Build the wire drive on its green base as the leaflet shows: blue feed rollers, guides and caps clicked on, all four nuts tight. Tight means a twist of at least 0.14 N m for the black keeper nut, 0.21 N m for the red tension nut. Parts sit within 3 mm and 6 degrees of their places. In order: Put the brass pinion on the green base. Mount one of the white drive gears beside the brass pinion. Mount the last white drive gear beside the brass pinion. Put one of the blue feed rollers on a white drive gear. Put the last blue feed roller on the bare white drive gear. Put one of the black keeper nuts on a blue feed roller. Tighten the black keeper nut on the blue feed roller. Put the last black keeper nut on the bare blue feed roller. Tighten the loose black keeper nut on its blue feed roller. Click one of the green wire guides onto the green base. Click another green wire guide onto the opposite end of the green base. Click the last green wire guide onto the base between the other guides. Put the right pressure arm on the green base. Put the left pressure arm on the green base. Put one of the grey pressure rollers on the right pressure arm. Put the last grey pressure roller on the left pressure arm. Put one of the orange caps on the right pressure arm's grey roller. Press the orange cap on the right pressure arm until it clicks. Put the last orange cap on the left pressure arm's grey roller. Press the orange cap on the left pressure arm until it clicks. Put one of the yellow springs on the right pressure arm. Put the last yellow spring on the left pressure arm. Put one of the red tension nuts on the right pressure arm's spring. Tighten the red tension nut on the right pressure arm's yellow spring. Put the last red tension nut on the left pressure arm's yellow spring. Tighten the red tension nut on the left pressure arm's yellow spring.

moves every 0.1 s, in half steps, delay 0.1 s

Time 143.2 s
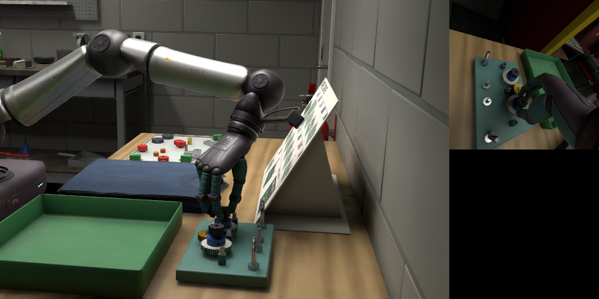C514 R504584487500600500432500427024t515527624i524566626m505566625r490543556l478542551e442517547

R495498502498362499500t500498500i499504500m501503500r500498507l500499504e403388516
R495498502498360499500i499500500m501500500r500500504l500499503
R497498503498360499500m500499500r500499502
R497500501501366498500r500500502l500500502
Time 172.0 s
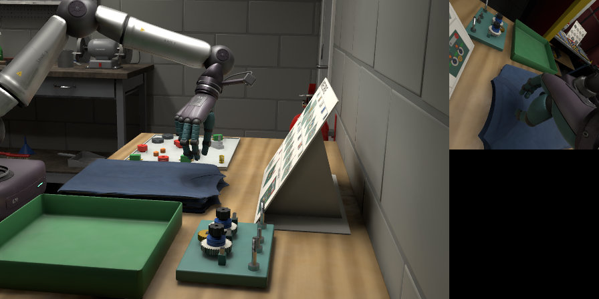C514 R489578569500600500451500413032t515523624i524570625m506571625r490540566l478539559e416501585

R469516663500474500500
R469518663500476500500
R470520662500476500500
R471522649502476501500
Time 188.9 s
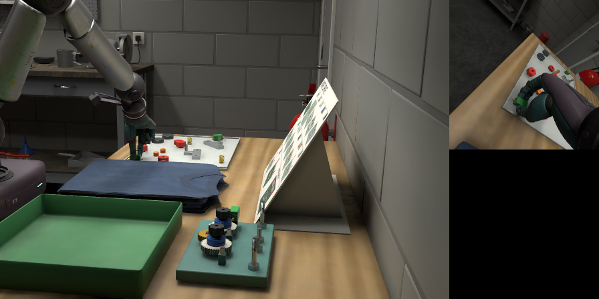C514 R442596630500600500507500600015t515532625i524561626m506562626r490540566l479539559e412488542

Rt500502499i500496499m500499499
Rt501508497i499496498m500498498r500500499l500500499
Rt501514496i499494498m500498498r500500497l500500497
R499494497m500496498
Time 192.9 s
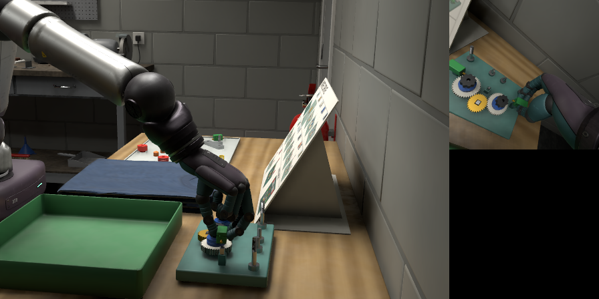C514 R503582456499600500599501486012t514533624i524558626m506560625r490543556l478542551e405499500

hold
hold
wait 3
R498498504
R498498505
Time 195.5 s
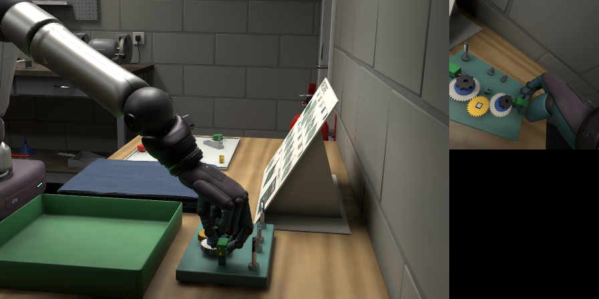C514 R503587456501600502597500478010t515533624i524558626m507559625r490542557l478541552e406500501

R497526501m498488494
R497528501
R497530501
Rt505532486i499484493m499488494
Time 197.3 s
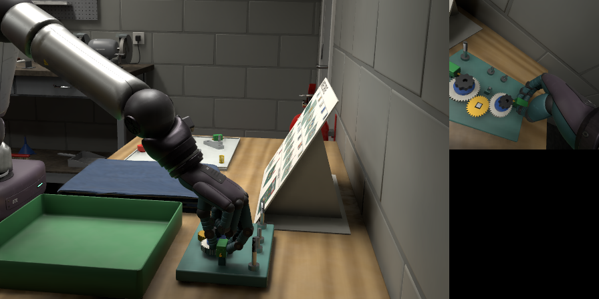C514 R504587456501600502597499477013t514531625i525558626m506559625r490543556l478542551e406500501

R498466510500496500500t500494499i500509499m500508499r500499502l500499501
R498450519500494500500t501496499i499509499m500507500r500500504l501497503
R497444547500486500500t501498500i499505500m500503501r500499504l500499504
R496444579498476499500m500500501r500497504l500499503
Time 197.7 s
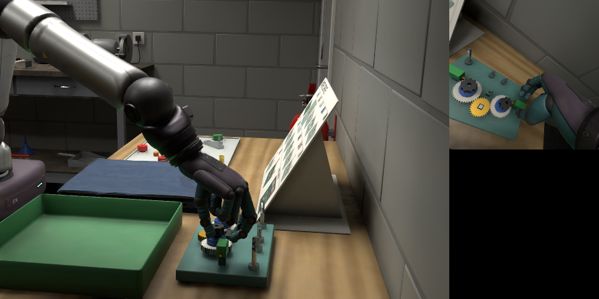C514 R503582458501600502598500480026t515526624i525567625m506567624r490543558l479540553e405498502

R494452616500464500500t500501500r500497504l499501504
R494460642500456500500t500501500r500499503l500499505
R493470659500450500500r500500502l501499504
R493478668500448500500r500500502
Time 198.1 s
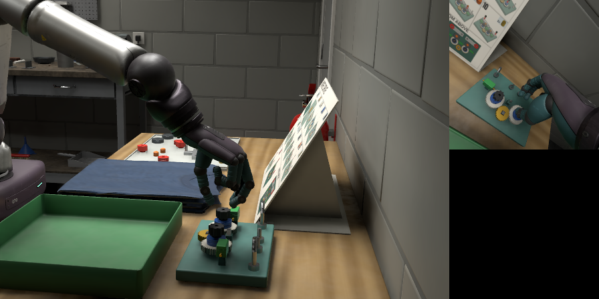C514 R503574477501600502600499500025t515527624i524567626m506566625r490540563l478540558e400492507

R492482670500448500500r500500502
R492488670500448500500r500500502
R492492670500446500500
R492496670500446500500
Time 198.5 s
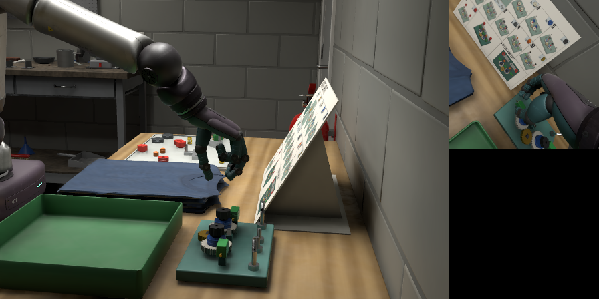C514 R502571506500600501595499531025t515527624i524567626m506566625r490540565l479539559e397488513

R493496668500446500500
R492498670500448500500
R491502669500448500500
R492502670500448500500
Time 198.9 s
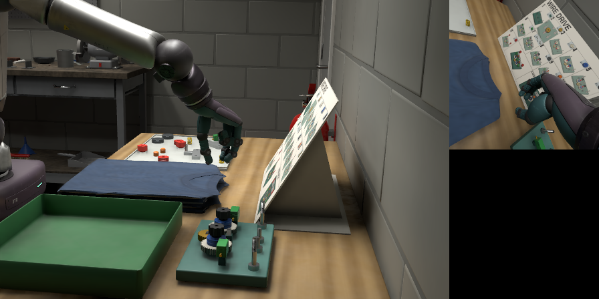C514 R500571534500600501581500558025t515527624i524567626m506566625r490540566l479539559e398487516

R492504670502446501500
R493506668502446501500
R491506667500448500500
R491508667500448500500
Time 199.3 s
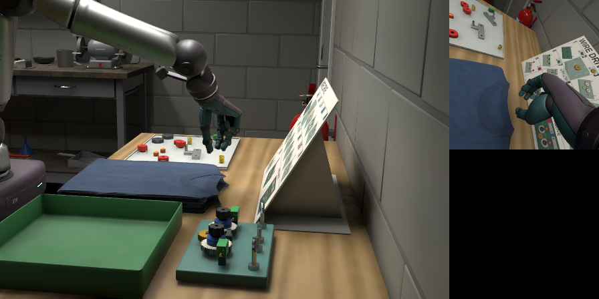C514 R499572563499600501559500581025t515527624i524567626m506566625r490540566l479539559e405489519

R491510667501448498500
R491512669501448498500
R491512667501448498500
R491514667500448500500
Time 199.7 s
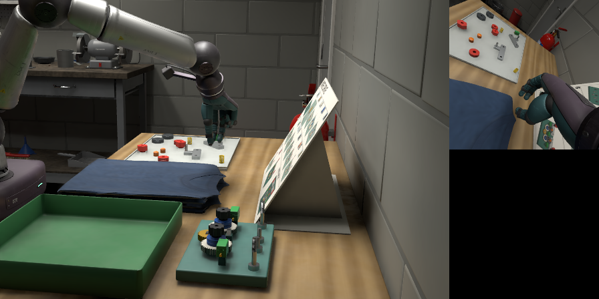C514 R498574592499600500532500595025t515527624i524567626m506566625r490540566l479539559e417494525

R491516667500448500500
R491518667501448498500
R491518667501448498500
R493520663501448498500
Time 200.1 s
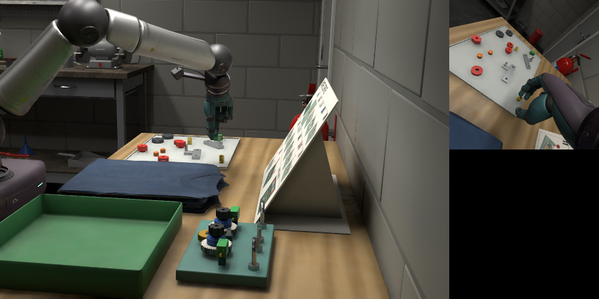C514 R497577620499600499501501600025t515527624i524567626m506566625r490540566l479539559e431503537

R492524652503452499500
R492526636502458501500
R492524612500464500500
R494524592501472498500
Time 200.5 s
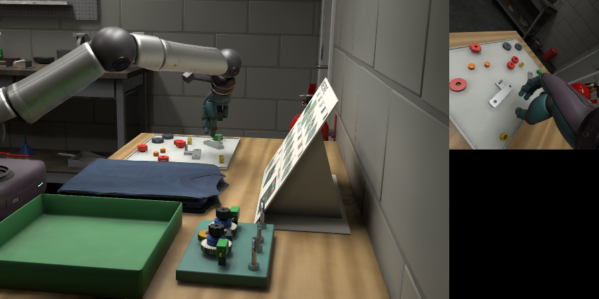C514 R496581646499600500474500597025t515527624i524567626m506566625r490540566l479539559e442518557

R494524563501480498500
R496522538501488498500
R497516516
R498510505
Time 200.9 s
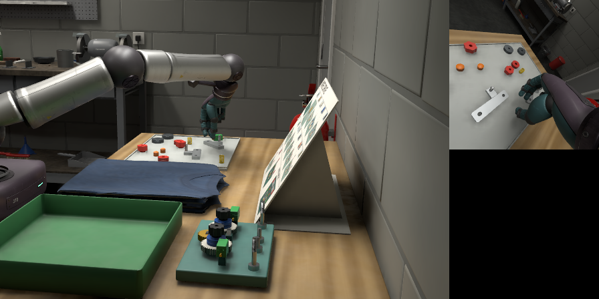C514 R495585656500600500463500593025t515527624i524567626m506566625r490540566l479539559e444528571

hold
R498502499
hold
hold
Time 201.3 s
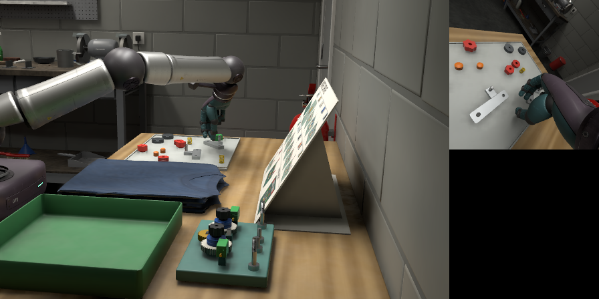C514 R495587657500600500462500593025t515527624i524567626m506566625r490540566l479539559e445530573

hold
hold
hold
R497498497
R496498494
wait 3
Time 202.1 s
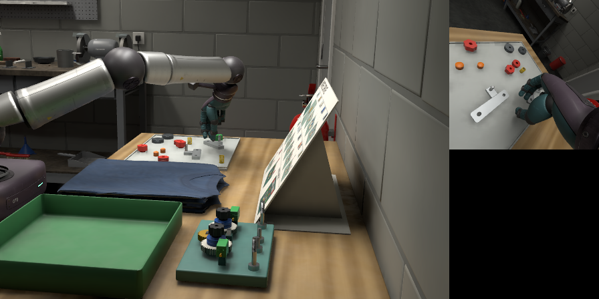C514 R495587657500600500462500593025t515527624i524567626m506566625r490540566l479539559e445529572

hold
B500503500
B500513500
B500528500
B500542500
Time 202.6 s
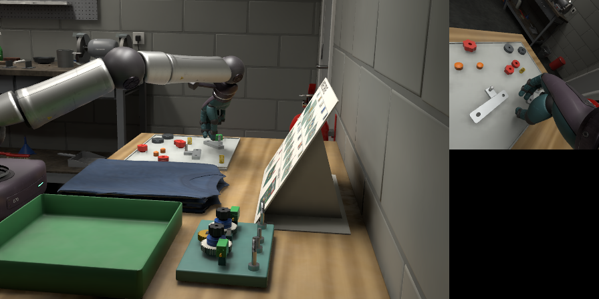C514 R495586658500600500462500593025t515527624i524567626m506566625r490540566l479539559e445529574

B500552500
R497498501 B500557500
B500558500
B500555500
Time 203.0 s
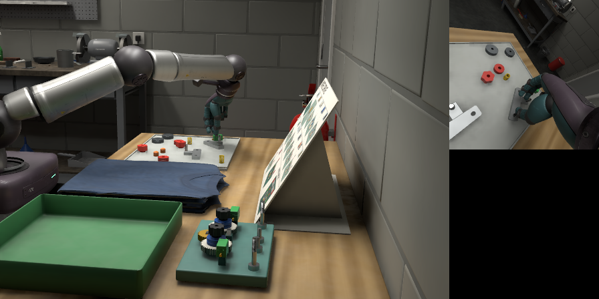C514 R498587679500600500462500593025t515527624i524567626m506566625r490540566l479539559e448530594

B500547500
B500536500
B500522500
hold
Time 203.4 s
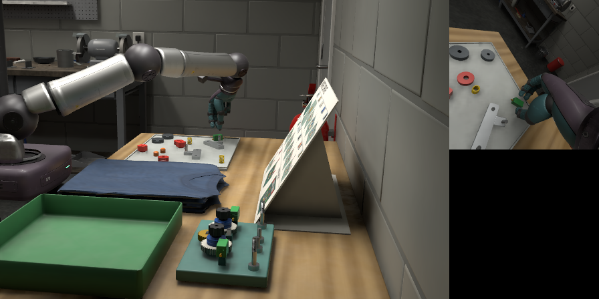C514 R501587699500600500462500593025t515527624i524567626m506566625r490540566l479539559e450529614

hold
hold
hold
hold
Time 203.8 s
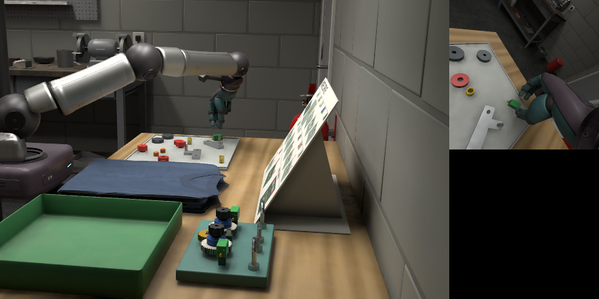C514 R501586700500600500463500593025t515527624i524567626m506566625r490540566l479539559e450529616

hold
hold
R498514499
R499528502500498500500
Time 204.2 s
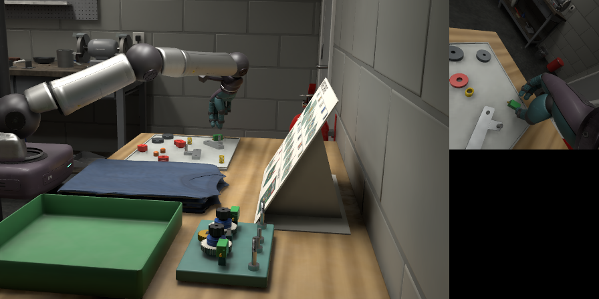C514 R501587701500600500462500593025t515527624i524567626m506566625r490540566l479539559e450529616

R499540502
R499540502
R498532499
R496524498
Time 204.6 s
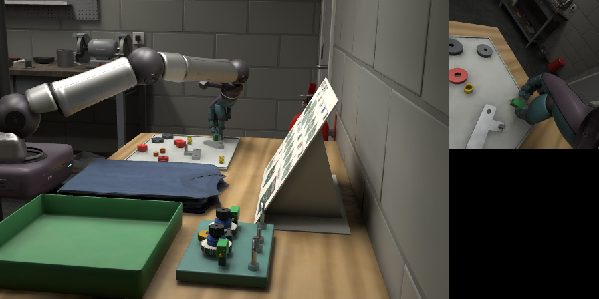C514 R501593701500600500462500592025t515527624i524567626m506566625r490540566l479539559e451532617

hold
hold
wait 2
Rt500505500i500494500m500495500
hold
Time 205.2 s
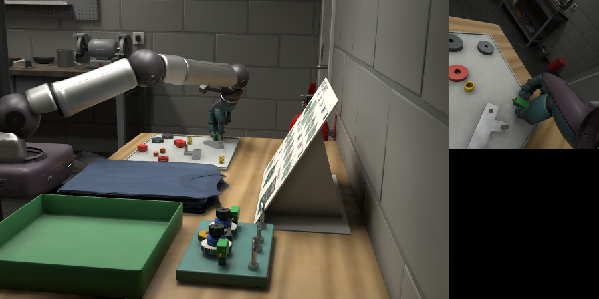C514 R501596701500600500462500592025t515527624i524567626m506566625r490540566l479539559e452533616

Rt500505500i500494500m500495500
Rt500504500i500494500m500495500
Rt500504500i500494500m500495500
Rt500501500i499498500m500499500
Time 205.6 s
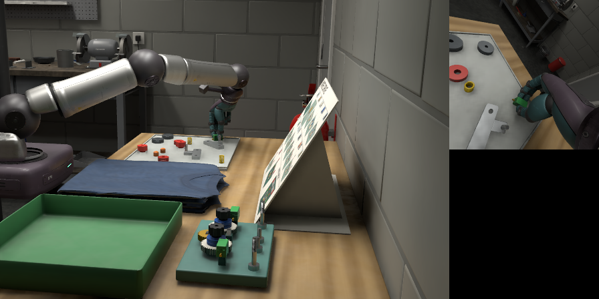C514 R501596701500600500462500592014t515531625i524560626m506561626r490540566l479539559e452533616

Rt500506498i499498499m500499499
Rt501511497i499496498m500497498r500500497l500500497
R499494497t501512497m500496498
R499484497i499494498m500494498l501500497
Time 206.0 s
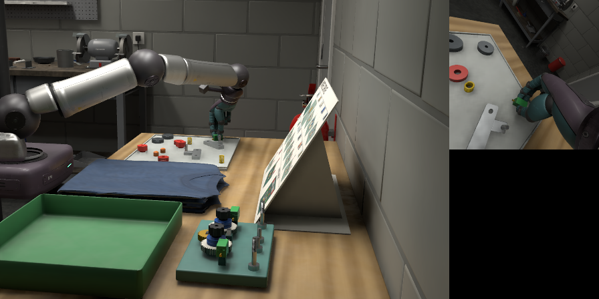C514 R501596701500600500462500592013t515532624i524559626m506560626r490540565l479539559e452533616

R499470488500504500500t501511497r500500497l501501498
R498458471500510500500i499493498l501501498
R499450443500518500500r500500497l500500498
R502446411500528500500i499494498r500500497l500500498
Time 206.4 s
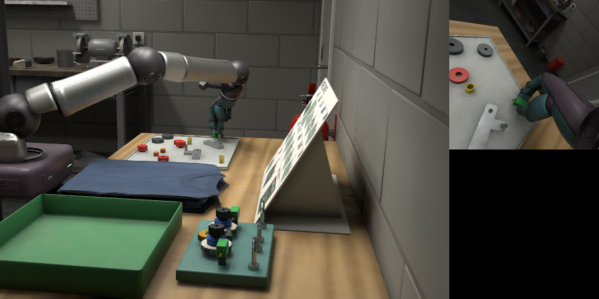C514 R501592700500600500463500593012t515533625i524559626m507560626r491540561l479540555e451530615

R504448382500538500500
R506452358500548500500r499501498l500501498
R505456340500554500500
R505462331500556500500
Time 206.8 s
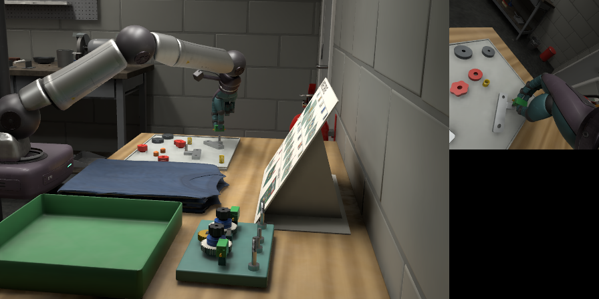C514 R502583682500600500483500598012t515533625i524559626m507560626r491540558l479540553e447515597

R507466328500556500500t502511497m499494497r500501499l500501499
R507470328500556500500
R507472328500558500500
R506476325500558500500r500501499
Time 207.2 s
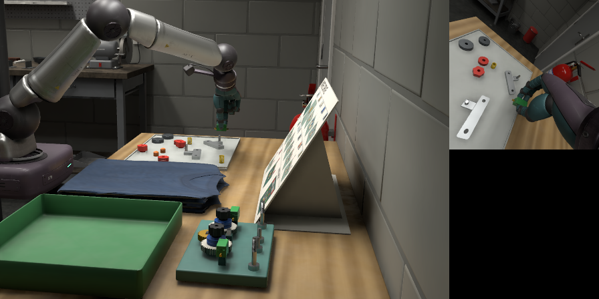C514 R504578654500600500516500599012t515533625i524559626m506559625r490541557l478541552e433500578

R506478325500558500500
R507480326500558500500
R507482326500558500500
R507484326499558502500
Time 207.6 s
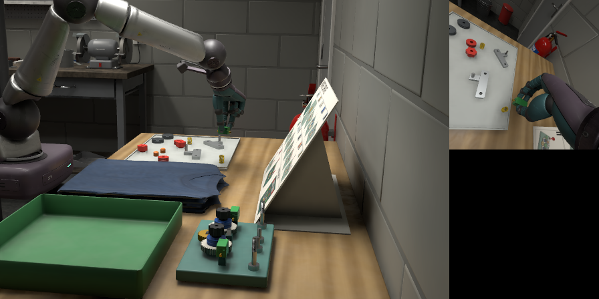C514 R506574625500600500548500588012t516533625i524559626m506559625r490542556l478542551e418491568

R506486325499558502500
R506486325498558499500
R507488328498558499500
R507490326498558499500
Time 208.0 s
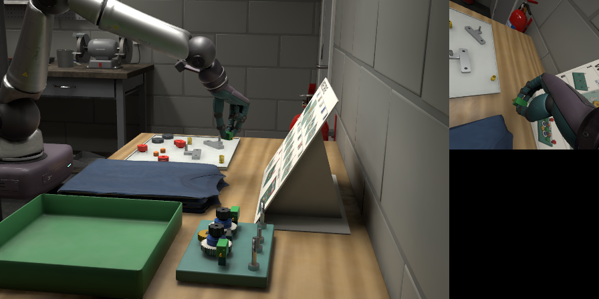C514 R507572595500600500575500566012t516533625i524559626m506559625r490542556l478542551e408487565

R507494326500558500500
R506494325500558500500
R506496325500558500500
R507500326498558499500
